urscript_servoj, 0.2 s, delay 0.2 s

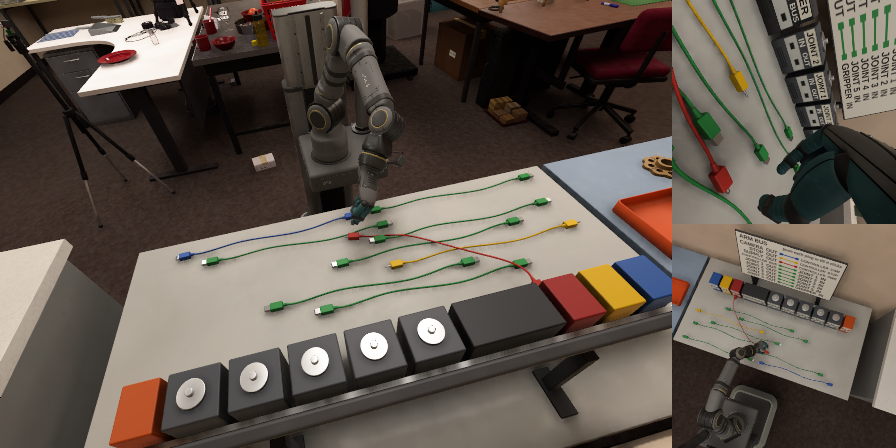R joints -45 18 -40 101 -38 44 36, 529 -33 85, -12 -48 -87, 97 -24 0, 15, tips 13 20 104, 13 59 105, 6 36 62. Torso joints 389. Base. Camera 1040 -147 611, -68 9 -72, 23 97 -9
servoj([-0.7872, 0.3116, -0.7026, 1.7603, -0.6666, 0.7670, 0.6257])
rq_move(208)
set_thumb([0.013, 0.020, 0.104])
set_index([0.013, 0.059, 0.105])
set_middle([0.006, 0.036, 0.062])
set_torso([0.389])
set_base([0.000, 0.000, 0.0000])

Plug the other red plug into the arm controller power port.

servoj([-0.7914, 0.4042, -0.7075, 1.8202, -0.6905, 0.6634, 0.7418])
rq_move(206)
set_thumb([0.012, 0.020, 0.104])
